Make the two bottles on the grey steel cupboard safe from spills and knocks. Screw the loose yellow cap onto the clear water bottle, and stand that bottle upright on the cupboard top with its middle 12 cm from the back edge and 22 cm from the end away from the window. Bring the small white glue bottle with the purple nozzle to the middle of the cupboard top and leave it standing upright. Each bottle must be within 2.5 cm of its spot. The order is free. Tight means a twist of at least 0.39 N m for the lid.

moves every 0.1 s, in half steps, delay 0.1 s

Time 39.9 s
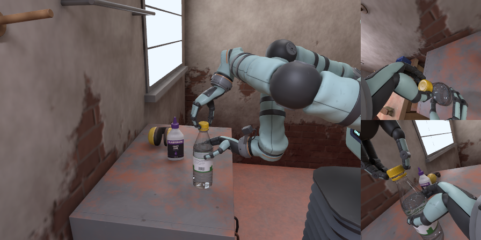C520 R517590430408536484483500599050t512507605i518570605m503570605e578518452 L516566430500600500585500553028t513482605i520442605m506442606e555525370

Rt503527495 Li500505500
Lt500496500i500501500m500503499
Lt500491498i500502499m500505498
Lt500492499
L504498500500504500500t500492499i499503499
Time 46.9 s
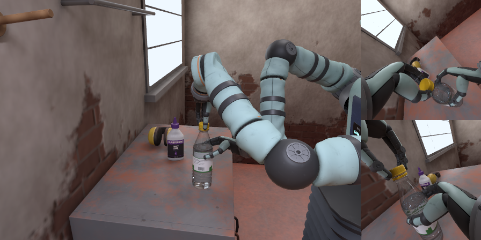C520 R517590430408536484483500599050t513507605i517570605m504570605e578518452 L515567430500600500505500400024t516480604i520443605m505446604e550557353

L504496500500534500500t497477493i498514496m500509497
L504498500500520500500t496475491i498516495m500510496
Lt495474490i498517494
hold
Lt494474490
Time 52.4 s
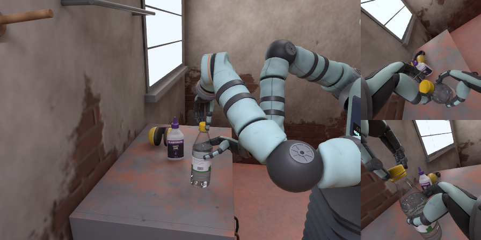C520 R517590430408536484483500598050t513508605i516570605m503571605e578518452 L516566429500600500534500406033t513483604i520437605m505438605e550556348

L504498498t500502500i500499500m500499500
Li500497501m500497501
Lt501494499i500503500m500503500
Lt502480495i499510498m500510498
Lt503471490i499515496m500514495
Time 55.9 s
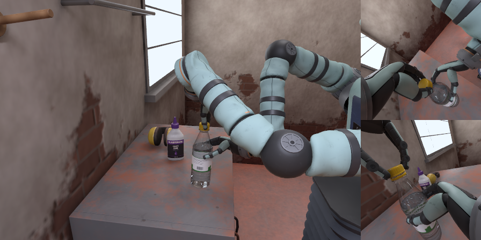C520 R517591430408536485484500599050t513508605i517570605m503570605e578518452 L516567429500600500471501404022t519477604i520441605m504443605e550554358

L505496502
hold
hold
hold
Rt497527495
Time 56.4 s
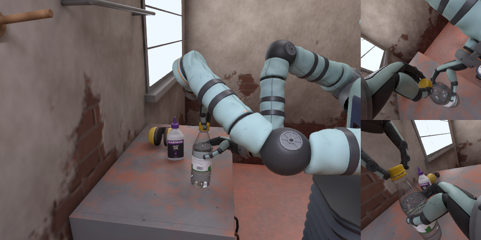C520 R517591430408536485484500599050t513508605i517570605m503570605e578518452 L516567429500600501468501405022t520477604i520441605m504443605e550554359

Lt491479492i500510497m501508497
Lt495493498i500503499m501503499
Lt500501500i500499500m500499500
Lt499501500i499499500
Lt498502500i500498500m500498500
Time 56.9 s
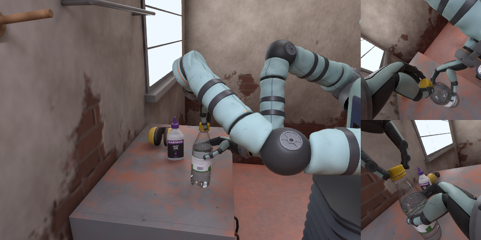C520 R517591430408536484483501599050t512508605i517570605m503571605e578518452 L516566429500600500468501405025t522479604i520441605m504442605e550554359

Lt498502500i500497500m500497500
Lt497506500i500494500m500494500
Lt493510500i500492500m500492500
Lt491511500i500495500m501494500
Lt491508500m501496500
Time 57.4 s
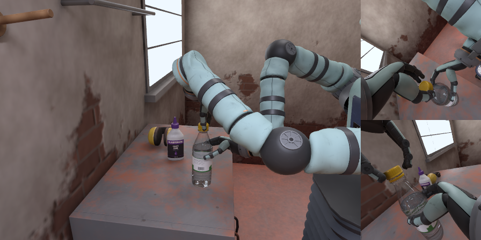C520 R517590430408536484483501598050t511508605i518570605m504571605e578518452 L516566429500600500467501406043t516488604i520433605m504434605e550554359

Lt496502500
Lt500498500
L503494501
Rt502527495 L503478501t501498500
L504460498
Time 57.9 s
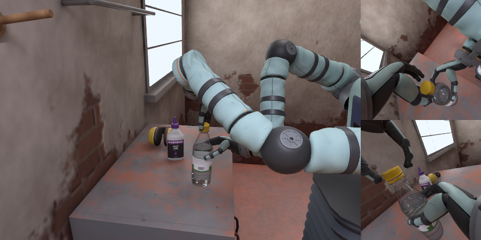C520 R517590430408536484483500599050t510508605i518570605m504571605e578518452 L516565429500600500467501406045t513490604i520433605m505433605e550553360

L502446488502496504500
L501440478505490507500
L502446462511482511500
R502494499t503527496 L502458447514474513500
R500480500 L499464442515472515500
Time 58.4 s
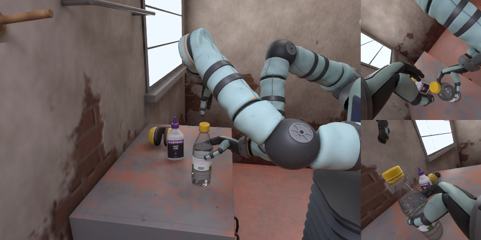C520 R517590430408536484483500598050t510508605i518570605m504571605e578518452 L516551421492599507480505402044t513489604i520433605m505433605e549549349

R496466502 L500468444515474515500e508524436
R477466507500496500500t505527496 L502468447515474515500
R456474514500490500500 L502468449515472515500
R437484520501488502500 L502470447514472513500
R424492521499486503500 L502470447514474513500
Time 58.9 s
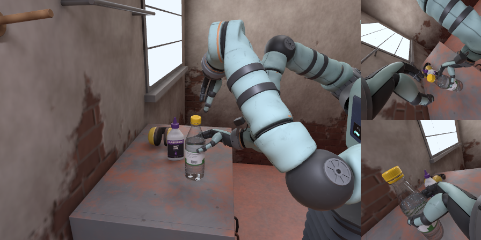C520 R507584432409536479477500597050t511507605i518569605m504571605e578516459 L515543406474595517505519402044t513489604i520433605m505433605e553554330

R420494521498484501500 L500470448515474515500
R419494523500484500500t505528495m500489498 L500470448515474515500
R421494523501484502500 L502472449514476513500e520518461
R421494523501484502500 L505474455512478512500
R421494523500484500500 L504482474508486508500
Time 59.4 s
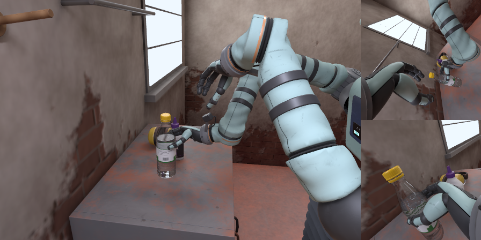C520 R484585437413536466463500593050t512507605i517569605m503571605e573526468 L514536391456587521524534409044t513489604i520433605m505433605e559558317

R419494523498486501500
R421494523498486501500
R429498521501486502500
R447506518501488502500
R466514512499492503500
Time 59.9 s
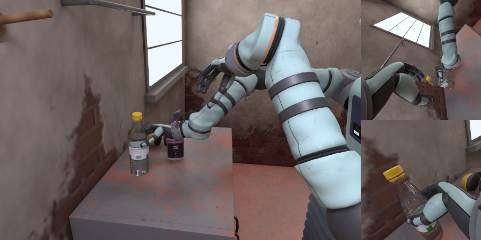C520 R463586441419537455452500588050t513507605i517570605m503571605e570541470 L514535390455587521525535410044t513489604i520433605m505433605e560558316

R487518505
R501518502
R505508502
R505500502500500500500
hold
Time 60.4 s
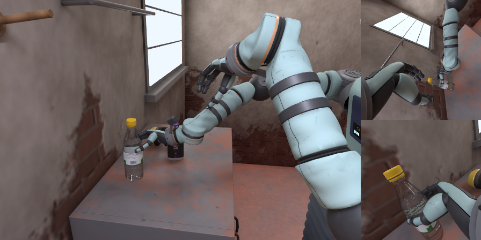C520 R460591442419536454450500587050t513507605i517570605m503571605e570548469 L514535390455587521525535410044t513489604i520433605m505433605e560558316

hold
hold
hold
R508494503
R510492502
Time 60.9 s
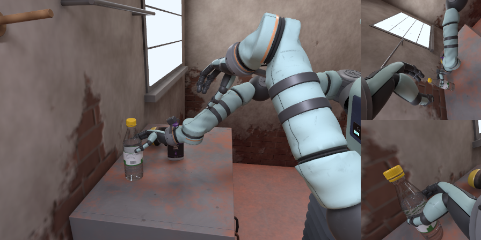C520 R460591442419536454450500587050t513507605i517570605m503571605e570548469 L514535390455587521525535410044t513489604i520433605m505433605e560558316

hold
hold
R505496502
hold
R505496502t502514499i500491499m500495499
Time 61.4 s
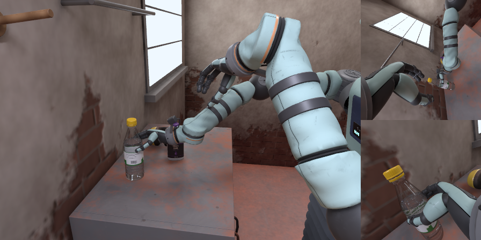C520 R461590442419536454450500587050t513507605i517570605m503571605e570547469 L514535390455587521525535410044t513489604i520433605m505433605e560558316

Rt501500500i500499500m500499500
Rt500499500i500501500m500501500
Rt500499500i500502500m500502500
Rt501500500i500502500m500502500
Rt501499500i500502500m500502500
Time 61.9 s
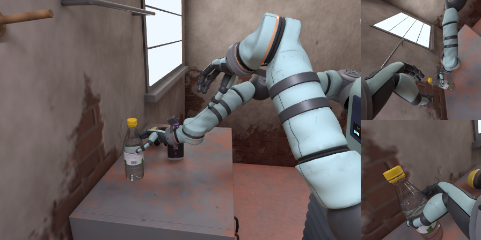C520 R461590442419536454450500587057t512504605i517573605m503574605e570547469 L514535390455587521525535410044t513489604i520433605m505433605e560558316

Rt501493500i500509500m500508500
Rt501487499i500515499m500515499
Rt500486498i500515498m500516499
Rt500492498i500508498m501512499
Rt500497499m501504500
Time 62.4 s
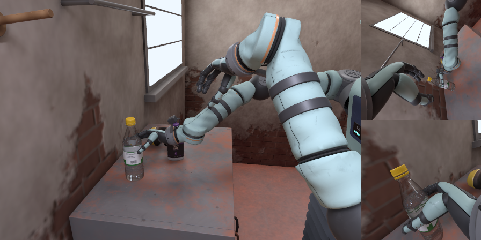C520 R461590442419536454450500587081t513490603i517589604m503591605e570547469 L514535390455587521525535410044t513489604i520433605m505433605e560558316

Rm500499500
hold
hold
hold
hold
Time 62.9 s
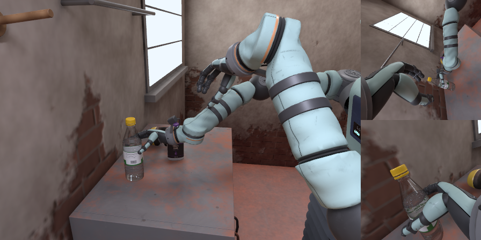C520 R461590442419536454450500587081t513489603i517590604m503590605e570547469 L514535390455587521525535410044t513489604i520433605m505433605e560558316

hold
hold
R510490504
R522480510
R532470519
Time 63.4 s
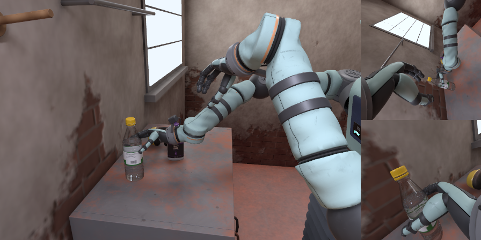C520 R462589443419536454450500587081t513489603i517590604m503590605e570544471 L514535390455587522525535410044t513489604i520433605m505433605e560558316

R540460522
R548452526e516426532
R554444530501498497500e522412526
R561440531504498494500
R564438529506498489500
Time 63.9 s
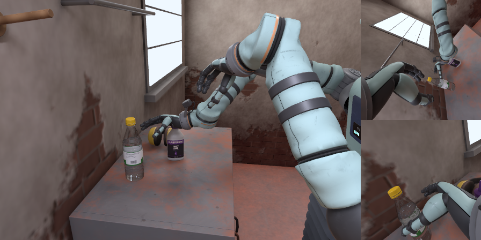C520 R475576450420538453450500586081t513489603i517590604m503590605e576522481 L514535390455587522525535410044t513489604i520433605m505433605e560558316

R561438526507498486500
R556444524507498486500
R547452519508498488500
R539458516506498489500
R529470512505498491500
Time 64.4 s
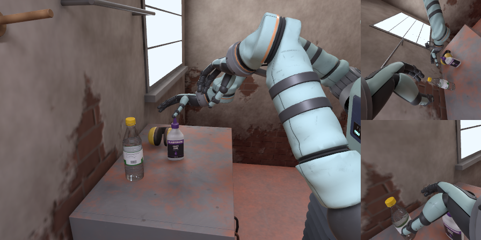C520 R489563456426549455448500586081t513489603i517590604m503590605e587504489 L514535390455587521525535410044t513489604i520433605m505433605e560558316

hold
hold
hold
R503496501
hold
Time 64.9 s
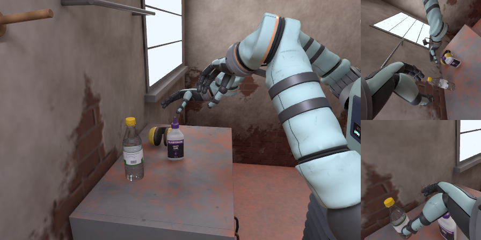C520 R491562456427551455448500585081t513489603i517590604m503590605e588502489 L514535390455587521525535410044t513489604i520433605m505433605e560558316

R503496501
hold
hold
hold
hold
